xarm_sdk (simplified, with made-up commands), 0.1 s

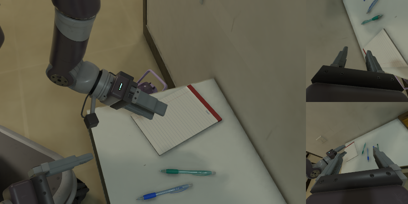R 445 23 259, 44 80 -42, 71 -59 -38, 94. L 427 283 138, 84 25 -48, -53 18 -83, 55. Camera 605 -106 751, -25 54 -80, 89 45 2
right.set_servo_cartesian([445.1, 23.3, 259.4, -137.6, -55.4, 13.3])
right.set_gripper_position(850)
left.set_servo_cartesian([427.0, 282.6, 138.2, -120.3, 16.4, -82.6])
left.set_gripper_position(497)

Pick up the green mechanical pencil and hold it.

right.set_servo_cartesian([445.1, 23.4, 259.4, -137.5, -55.5, 13.3])
left.set_servo_cartesian([465.6, 258.7, 114.7, -128.6, 31.7, -93.6])
